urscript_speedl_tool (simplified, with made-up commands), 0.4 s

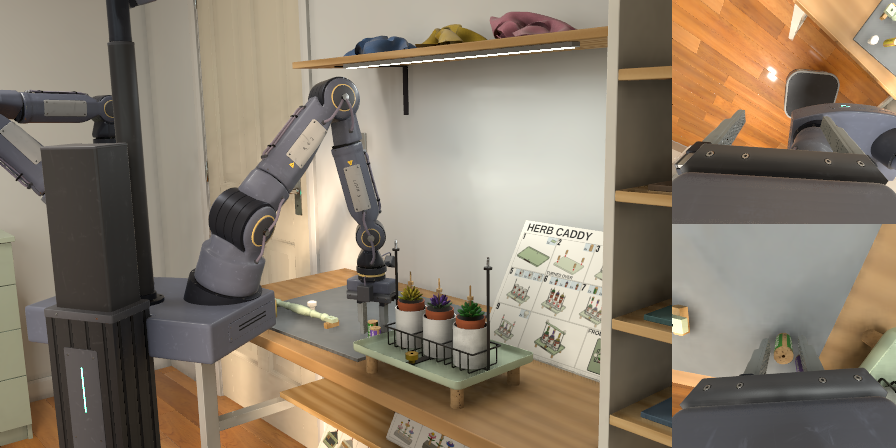R 67 530 1637, 0 100 0, 86 0 -50, 40. L -572 226 1835, 0 100 0, 92 0 -39, 110. Base. Camera 564, -1 17 99, 100 4 0

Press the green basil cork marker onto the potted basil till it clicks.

right: speedl(in_tool([-0.001, 0.000, 0.002, 0.00, 0.00, 0.00]), a=5)
right: rq_move(255)
left: speedl(in_tool([0.000, 0.000, 0.000, 0.00, 0.00, 0.00]), a=5)
left: rq_move(0)
set_base([0.000, 0.000, 0.000])
